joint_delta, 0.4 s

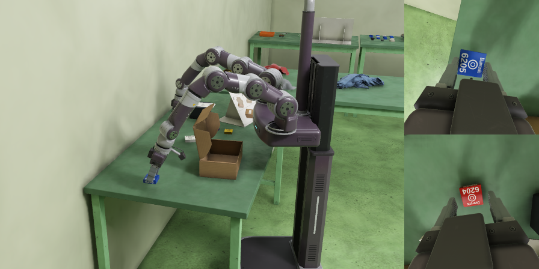R joints 32 73 -9 74 5 33 -18, 538 -471 44, 16 -5 -99, -31 -95 -1, 69. L joints 12 57 5 82 25 18 -46, 606 274 72, 34 -6 -94, -19 -98 -1, 55. Torso joints 733. Base. Camera 403 1998 965, 0 -93 -38, -100 0 0

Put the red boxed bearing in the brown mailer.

R500533508475503481498500 L499490495505486510515497
